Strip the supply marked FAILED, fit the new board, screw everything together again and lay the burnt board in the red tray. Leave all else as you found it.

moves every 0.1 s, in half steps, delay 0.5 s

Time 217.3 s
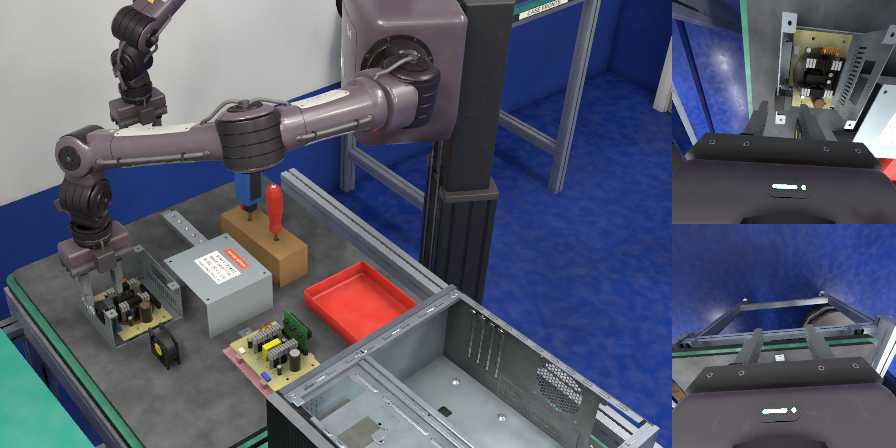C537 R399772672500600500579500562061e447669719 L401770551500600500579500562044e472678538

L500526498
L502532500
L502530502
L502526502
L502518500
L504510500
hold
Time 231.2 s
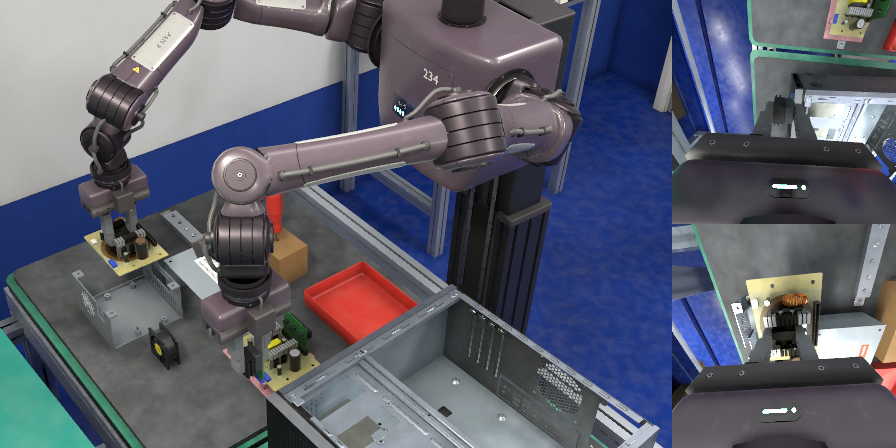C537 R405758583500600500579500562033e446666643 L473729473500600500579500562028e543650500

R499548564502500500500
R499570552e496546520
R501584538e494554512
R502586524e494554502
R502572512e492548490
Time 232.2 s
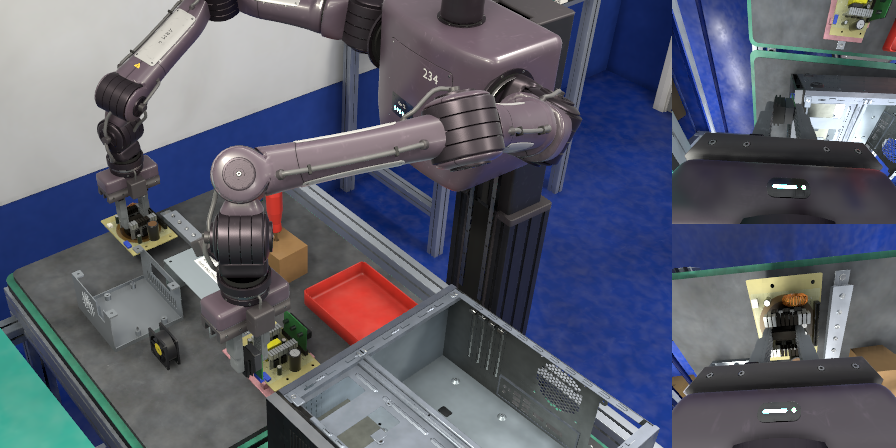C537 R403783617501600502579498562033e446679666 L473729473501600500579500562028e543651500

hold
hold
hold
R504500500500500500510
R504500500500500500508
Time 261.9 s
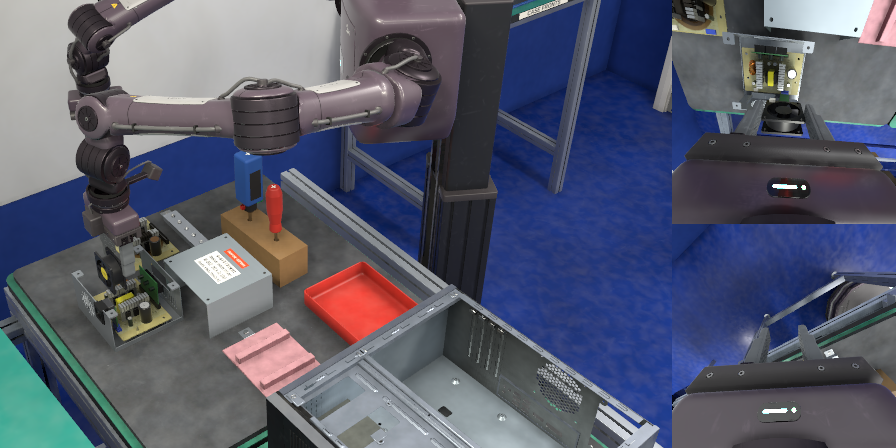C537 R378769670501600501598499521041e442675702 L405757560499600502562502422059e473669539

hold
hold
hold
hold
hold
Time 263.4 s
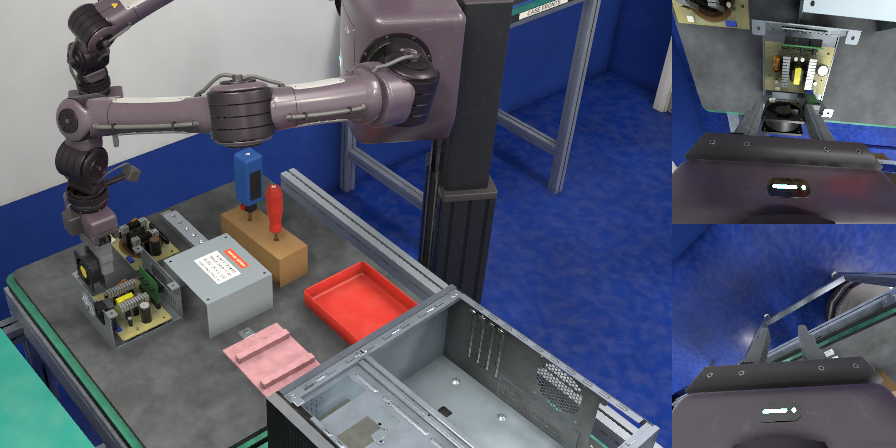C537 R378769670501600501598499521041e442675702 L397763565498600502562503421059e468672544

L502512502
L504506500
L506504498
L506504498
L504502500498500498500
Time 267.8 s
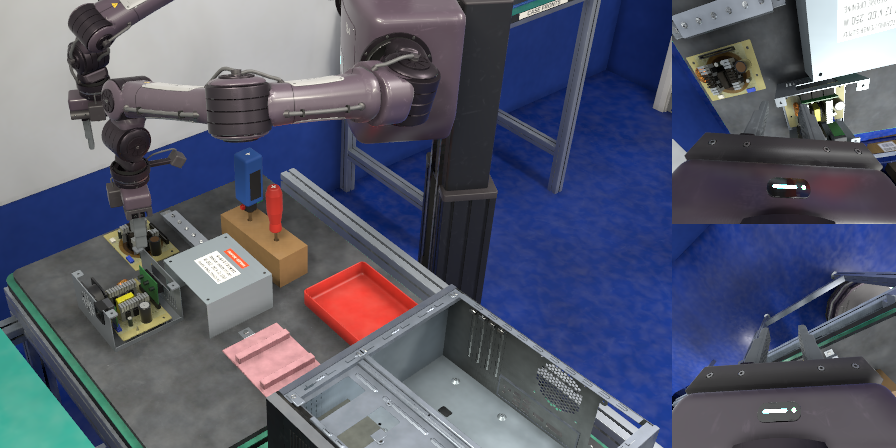C537 R378769670501600501598499521041e442675702 L414767593499600500528500404029e466671548

L533562551500520500500e483528544
L522558532502514500500
L510544514
L504526502
L502510500500500500500
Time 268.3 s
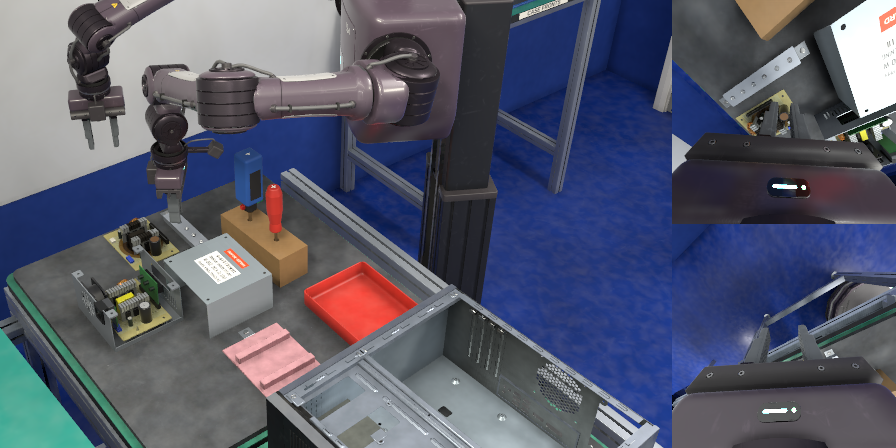C537 R378769670501600501598499521041e442675702 L427776616499600499497499400016e461676560

L502500500
hold
hold
L502498498
hold
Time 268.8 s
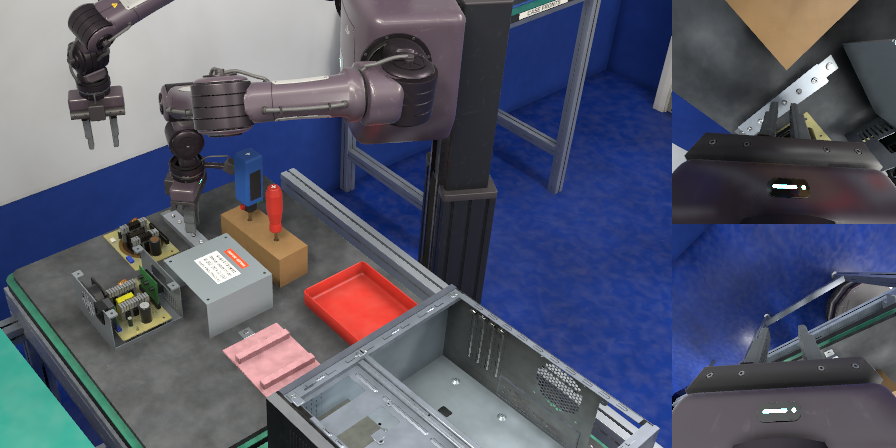C537 R378769670501600501598499521041e442675702 L430788622500600500489500401016e459681565

hold
hold
hold
L502498498
L502498496
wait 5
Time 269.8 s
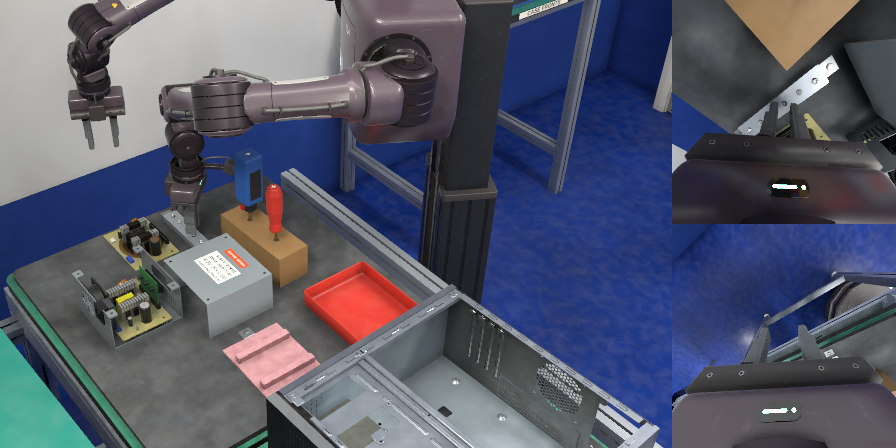C537 R378769670501600501598499521041e442675702 L430788622500600500489500401016e459681565

hold
L502510500
L502520500
L502520500
L502516500
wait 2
L502500498500500500484
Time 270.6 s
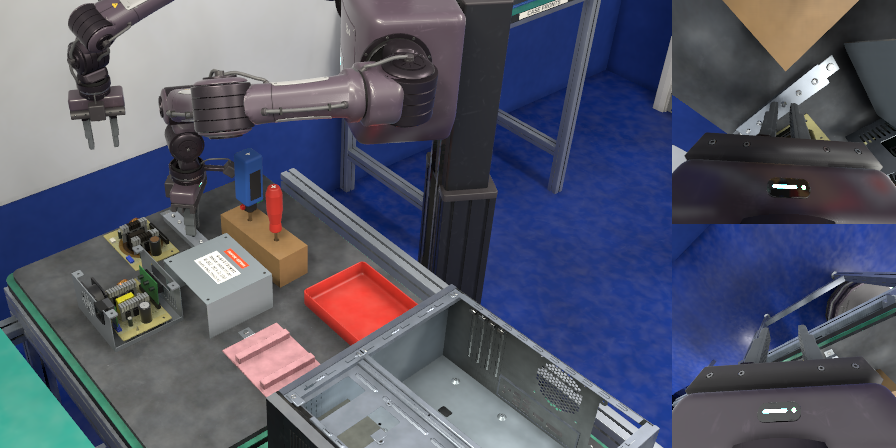C537 R378769670501600501598499521041e442675702 L430790622500600500489500401016e459682565

hold
hold
hold
hold
hold
L502494498
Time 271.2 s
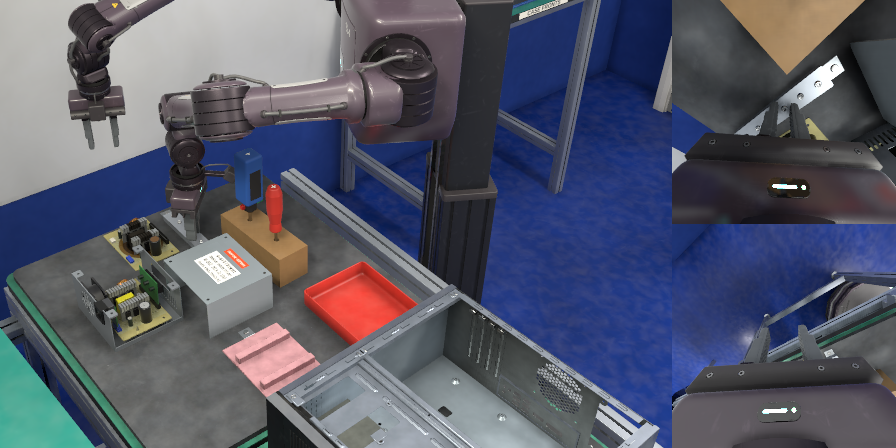C537 R378769670501600501598499521041e442675702 L430792622500600500488500401016e459684566

L502480498
L502464494500498500500
L502454486500496500500
L498448470500490500500
L497446444500480500500
L495448424502472500500
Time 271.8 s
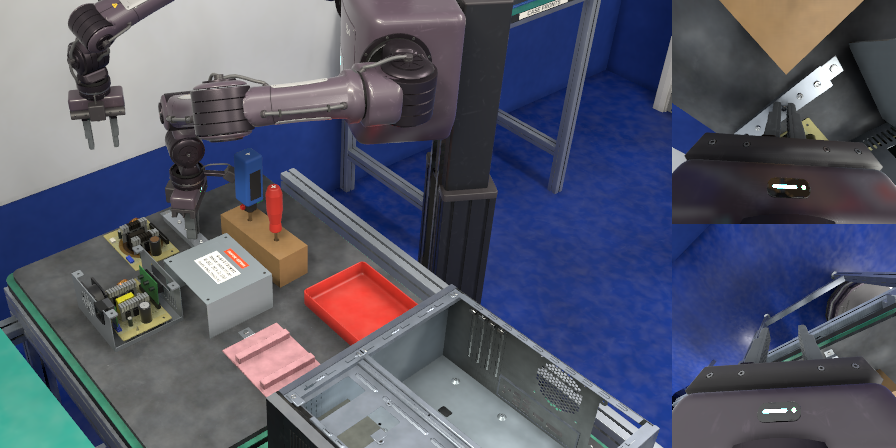C537 R378769670501600501598499521041e442675702 L430790622500600500489500401008e459683565

L493452412500468500500
L493460408500468498500e533478438
L491466408500468498500e537482439
L491472406500466500500e537488447
L491476404498464500500
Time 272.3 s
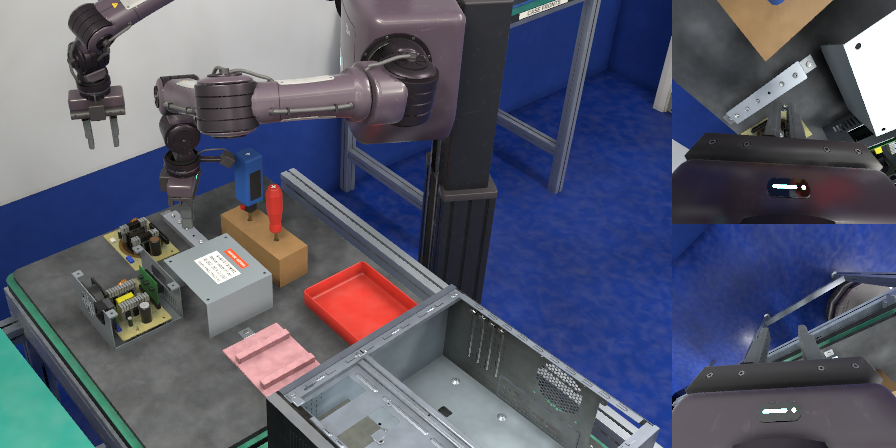C537 R378769670501600501598499521041e442675702 L429777611499600500503500400008e463675553

L491478404500464500500
L491484404500466500500
L493492410498468500500
L493502422498472500500
L495510444500480500500
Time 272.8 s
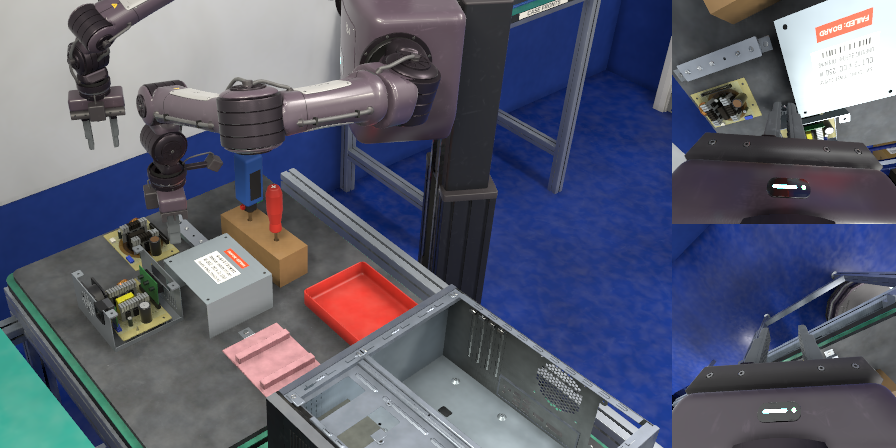C537 R378769670501600501598499521041e442675702 L427768585500600500535500406008e475670536

L497516466500488500500
L500514484498492502500
hold
L504500502500500500500
L502498502
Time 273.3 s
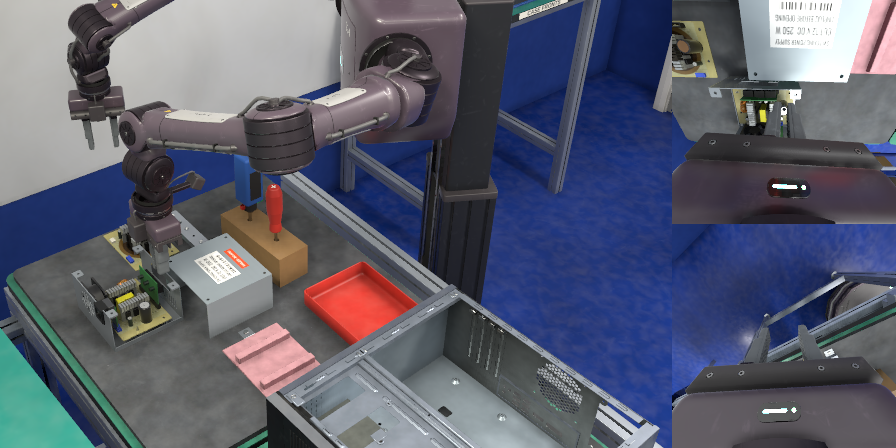C537 R378769670501600501598499521041e442675702 L425767562500600501559500419008e484672526

hold
hold
hold
hold
hold
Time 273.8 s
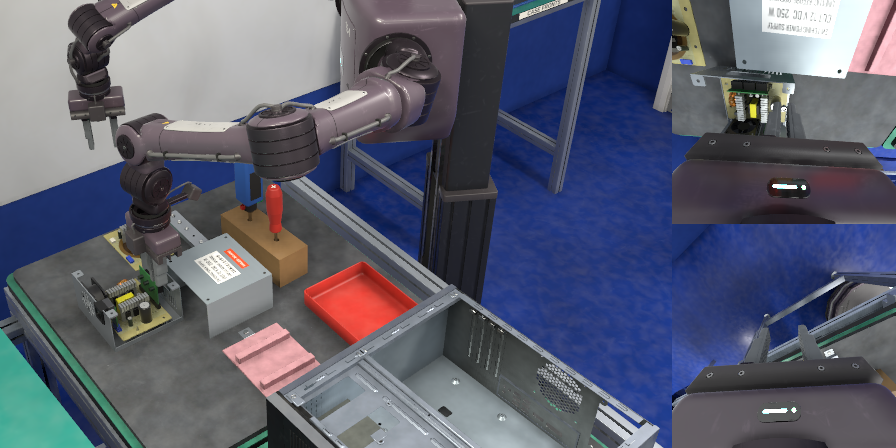C537 R378769670501600501598499521041e442675702 L424769560500600500562500421008e484673525

hold
L502498504
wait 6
L502520500
L502544500e484516512
L502564500e480522516
L500568500
L500556500
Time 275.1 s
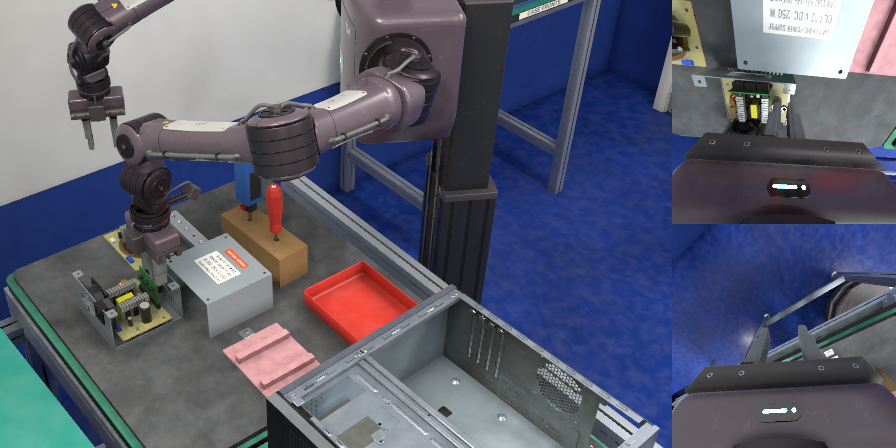C537 R378769670501600501598499521041e442675702 L424769561500600500562500421008e484673526

L502536502
L502516502
L502504500
hold
hold
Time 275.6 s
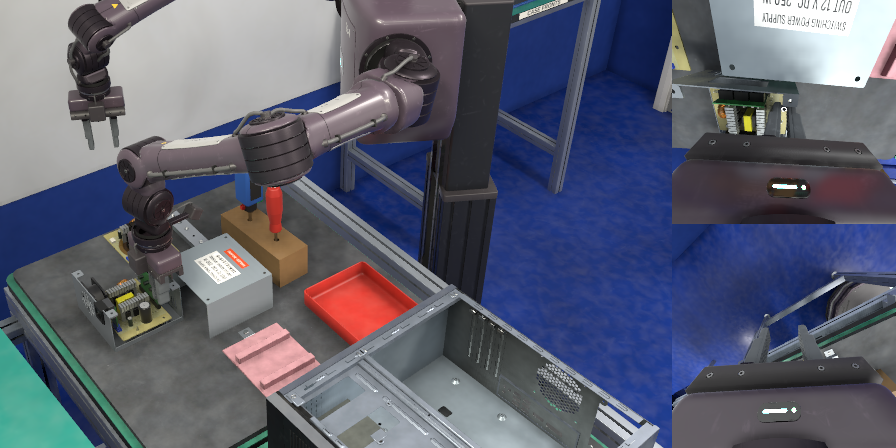C537 R378769670501600501598499521041e442675702 L424784560500600500562500421008e481679528

hold
hold
hold
L502504502
L502512502
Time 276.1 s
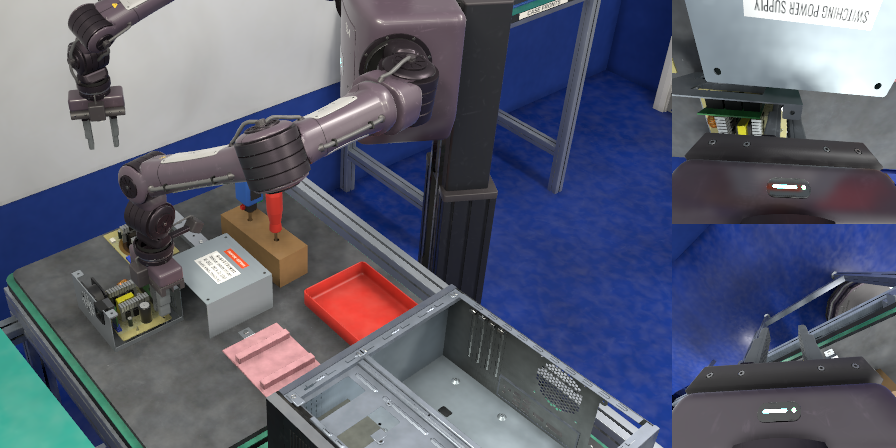C537 R378769670501600501598499521041e442675702 L424787560500600500562500421008e480680528

L502512500
L502508500
L502506502
L502504502
hold
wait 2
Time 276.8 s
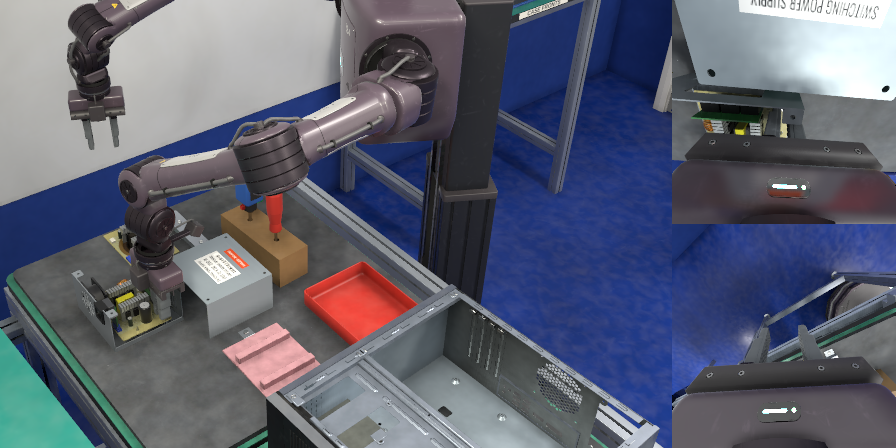C537 R378769670501600501598499521041e442675702 L424790560500600500562500421008e480681529

hold
hold
L502500502500500500510
L502500502500500500509
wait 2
L502498500
hold
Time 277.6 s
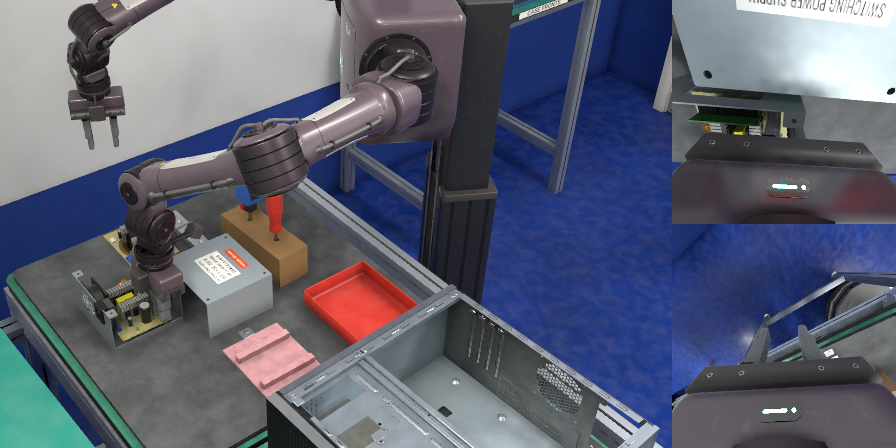C537 R378769670501600501598499521041e442675702 L424791560500600500562500421008e480682529

L502488500
L502472502
L502450502
L504430500
L504420504
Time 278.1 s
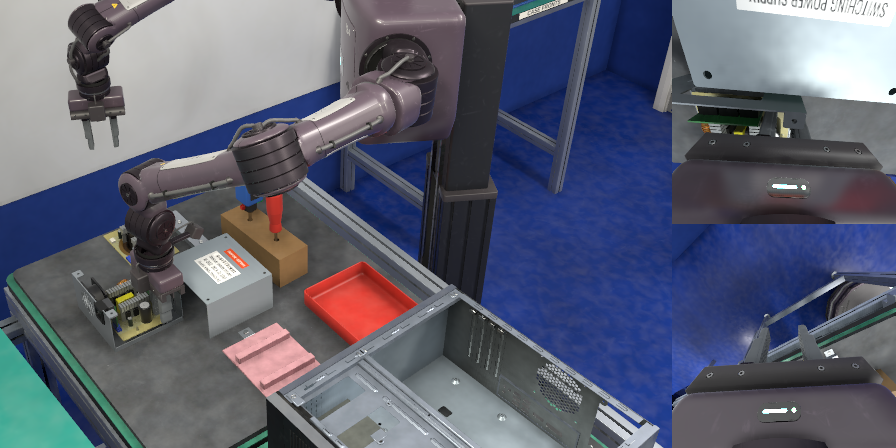C537 R378769670501600501598499521041e442675702 L424791560500600500562500421017e480682529

L504422510
L504438526500504500500
L503460552500506500500e478480524
L505482580498508498500e459486541
L508500600498512500500e451498551
